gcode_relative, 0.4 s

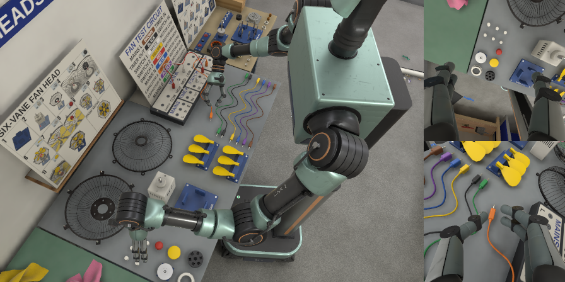R 342 -347 869, 6 75 -66, 93 19 31, 20, tips 0 -19 145, 12 18 146, -12 18 146. L 530 340 1080, 0 0 -100, 0 -100 0, 126, tips 0 75 145, 12 -74 147, -12 -74 147. Base. Camera 356 581 2070, -1 -51 -86, -100 -5 5

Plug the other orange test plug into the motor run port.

T1 G91 G1 X3.5 Y18.8 Z-30.6 A0.2 B0.0 C-0.8 S20.0
